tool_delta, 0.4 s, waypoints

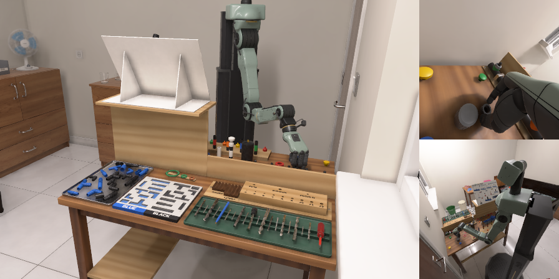R 410 631 1330, 0 100 0, 27 0 -96, 15, tips 20 33 149, 20 82 150, 8 52 90, -13 48 80. Base. Camera 642, 1 35 94, 100 -2 0

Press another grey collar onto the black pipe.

R500500500501500500493t499504500i500496500m500500500r500500500 B500500500
